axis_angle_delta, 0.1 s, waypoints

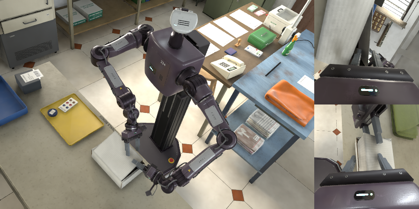R 409 239 118, 21 57 -80, 93 14 34, 66. L 433 299 110, 34 -94 -7, 34 5 94, 33. Base. Camera 930 785 1364, -50 -45 -74, -79 58 18

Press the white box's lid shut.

right position: 0.0 0.1 -0.1; rotation: 0.34 -0.93 0.15 0.3; gripper: 6.6
left position: -0.5 2.8 0.0; rotation: 0.51 0.80 0.30 0.2; gripper: 3.2
base: 0.0 0.1 0.0
